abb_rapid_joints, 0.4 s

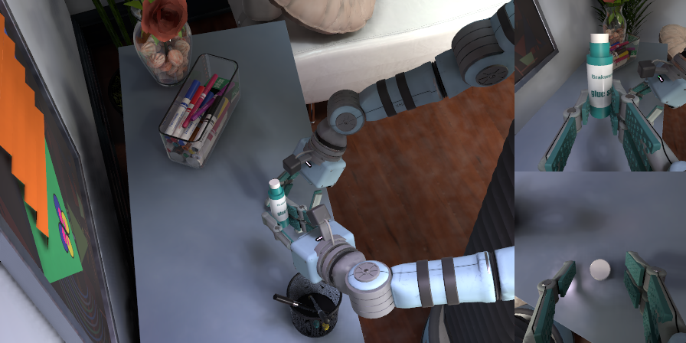R joints 28 4 41 -152 42 -45, 530 -183 690, 49 26 -83, 46 -89 -1, 64. L joints 39 -12 38 60 -51 85, 560 -81 856, 42 -81 -40, -90 -41 -11, 23. Torso joints 368. Camera 619 504 1894, -3 -55 -84, -99 16 -7
T_ROB_R: MoveAbsJ [28.3,3.6,41.2,-151.5,42.5,-44.6], vmax, fine, tool0;
T_ROB_R: g_MoveTo 63.9;
T_ROB_L: MoveAbsJ [38.6,-12.2,37.6,60.0,-51.0,85.3], vmax, fine, tool0;
T_ROB_L: g_MoveTo 22.5;
Set_torso [368.1];

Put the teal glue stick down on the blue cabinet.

T_ROB_R: MoveAbsJ [24.2,4.4,53.6,-153.3,49.9,-40.0], vmax, fine, tool0;
T_ROB_R: g_MoveTo 63.4;
T_ROB_L: MoveAbsJ [38.4,-12.2,38.2,59.7,-51.2,85.6], vmax, fine, tool0;
T_ROB_L: g_MoveTo 0.0;
